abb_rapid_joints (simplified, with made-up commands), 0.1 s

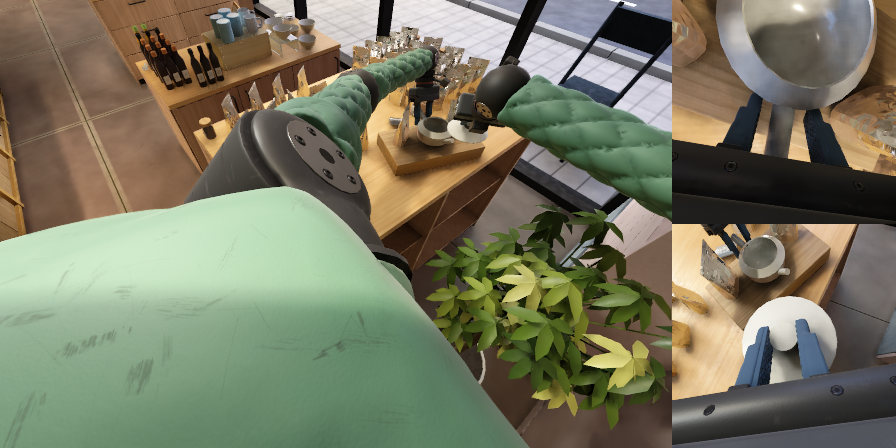R joints 85 -18 -95 84 51 -58 57, 585 585 339, 37 57 -74, 84 -54 0, 24. L joints 46 59 -35 31 85 -98 -114, 682 922 94, -6 -46 -89, -97 -17 15, 42. Torso joints 931. Camera 86 84 779, 16 56 -82, 96 -29 -1
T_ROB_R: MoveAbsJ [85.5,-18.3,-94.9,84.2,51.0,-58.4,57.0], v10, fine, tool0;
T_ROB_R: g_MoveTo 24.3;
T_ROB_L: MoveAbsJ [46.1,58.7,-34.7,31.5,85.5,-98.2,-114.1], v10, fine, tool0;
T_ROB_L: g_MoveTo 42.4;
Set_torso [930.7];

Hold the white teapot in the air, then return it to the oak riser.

T_ROB_R: g_MoveTo 0.0;
T_ROB_L: MoveAbsJ [46.3,58.6,-34.8,31.2,85.3,-98.2,-114.3], v20, fine, tool0;
T_ROB_L: g_MoveTo 2.4;
